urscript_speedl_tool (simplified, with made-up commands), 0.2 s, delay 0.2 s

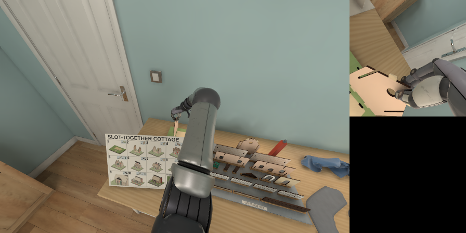R 8 534 605, -1 99 14, -98 -3 19, 0, tips 13 32 104, 20 45 106, 6 44 105, -9 36 47. Base. Head -75 40. Camera 712, 0 64 76, 100 0 0

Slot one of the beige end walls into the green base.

speedl(in_tool([0.000, 0.000, 0.000, 0.00, 0.00, 0.00]), a=5)
rq_move(255)
set_thumb([0.000, 0.000, 0.000])
set_index([0.000, 0.000, 0.000])
set_middle([0.000, 0.000, 0.000])
set_ring([0.000, 0.000, 0.000])
set_base([0.000, 0.000, 0.00])
set_head([0.00, 0.00])
